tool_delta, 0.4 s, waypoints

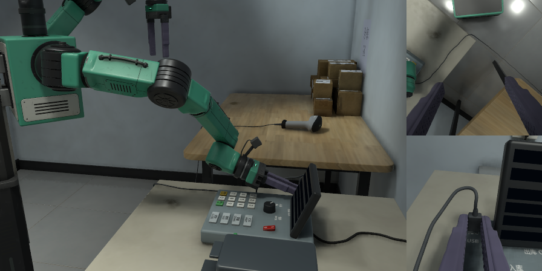R 246 448 919, 91 36 -22, -23 0 -97, 16. L -137 91 1151, 0 100 0, -53 0 85, 80. Camera 513, -1 30 95, 100 2 0

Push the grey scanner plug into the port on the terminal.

R490500503500499500484 L499500500500500500500
